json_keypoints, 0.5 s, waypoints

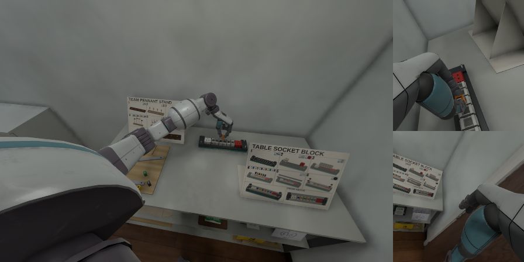R 152 -499 588, 0 0 -100, 100 0 0, 119, tips 21 -14 152, 30 130 154, 6 130 154. L 720 238 110, -21 -12 -97, -50 86 0, 1, tips 21 -43 153, 24 -72 155, 9 -56 79. Base. Head 34 44. Camera 124 46 731, 59 40 -70, 56 -83 0
{"right": {"points": [152.0, -498.6, 708.1, 82.2, -498.9, 588.3, 221.2, -499.0, 588.0], "thumb": [21.3, -13.7, 151.9], "index": [29.9, 129.7, 153.6], "middle": [5.8, 130.3, 154.5]}, "left": {"points": [745.0, 252.5, 226.3, 714.9, 247.3, 109.8, 725.5, 229.1, 109.8], "thumb": [21.3, -42.6, 153.0], "index": [24.1, -71.8, 154.7], "middle": [8.6, -56.3, 78.7]}, "base": [0.0, 0.0, 0.000], "head": [0.598, 0.772]}

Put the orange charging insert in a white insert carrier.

{"right": {"points": [151.0, -498.3, 708.3, 81.3, -498.5, 588.4, 220.3, -498.5, 588.2], "thumb": [21.2, -13.5, 151.9], "index": [30.0, 129.5, 153.6], "middle": [5.7, 130.2, 154.5]}, "left": {"points": [756.1, 236.2, 215.2, 726.8, 232.1, 98.5, 735.7, 214.1, 98.6], "thumb": [25.3, -56.6, 149.0], "index": [25.9, -58.9, 150.2], "middle": [8.6, -56.3, 78.6]}}
